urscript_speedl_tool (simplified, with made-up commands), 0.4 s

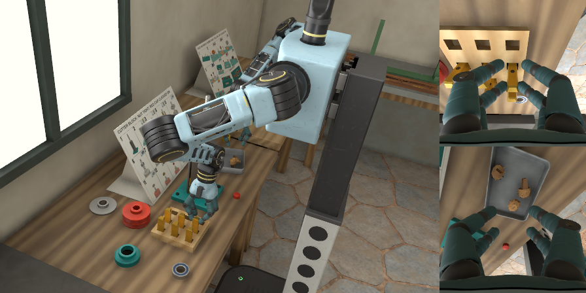R 149 823 1364, 0 100 0, 97 0 24, 44, tips 19 -30 131, 19 30 131, -19 30 131, -19 -30 131. L 28 880 968, -8 98 -19, 93 0 -38, 23, tips 19 20 131, 19 -20 131, -19 -15 129, -19 14 129. Base. Camera 954, 6 53 85, 99 -11 0

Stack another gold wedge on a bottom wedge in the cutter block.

right: speedl(in_tool([0.000, 0.000, 0.000, 0.00, 0.00, 0.00]), a=5)
right: rq_move(154)
right: set_thumb([0.000, 0.000, 0.000])
right: set_index([0.000, 0.000, 0.000])
right: set_middle([0.000, 0.000, 0.000])
right: set_ring([0.000, 0.000, 0.000])
left: speedl(in_tool([0.004, 0.000, -0.163, 0.08, 0.00, 0.38]), a=5)
left: rq_move(203)
left: set_thumb([0.000, 0.000, 0.000])
left: set_index([0.000, 0.000, 0.000])
left: set_middle([0.000, 0.000, 0.000])
left: set_ring([0.000, 0.000, 0.000])
set_base([0.000, 0.000, 0.000])
